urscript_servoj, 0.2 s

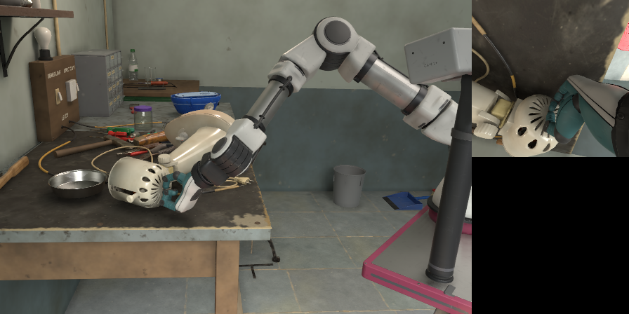R joints -18 54 44 100 62 -51 125, 860 363 56, 98 19 -5, -7 10 -99, 0, tips 18 37 105, 19 54 108, 6 44 69, -10 40 61. Camera 87 989 457, 62 -73 -30, -76 -65 3
servoj([-0.3073, 0.9396, 0.7619, 1.7385, 1.0880, -0.8827, 2.1823])
rq_move(255)
set_thumb([0.018, 0.037, 0.105])
set_index([0.019, 0.054, 0.108])
set_middle([0.006, 0.044, 0.069])
set_ring([-0.010, 0.040, 0.061])

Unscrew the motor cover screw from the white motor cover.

servoj([-0.4370, 0.9441, 0.6623, 1.6534, 1.2786, -1.0313, 1.8180])
set_thumb([0.018, 0.038, 0.104])
set_index([0.020, 0.051, 0.106])
set_middle([0.006, 0.044, 0.067])
set_ring([-0.010, 0.041, 0.060])
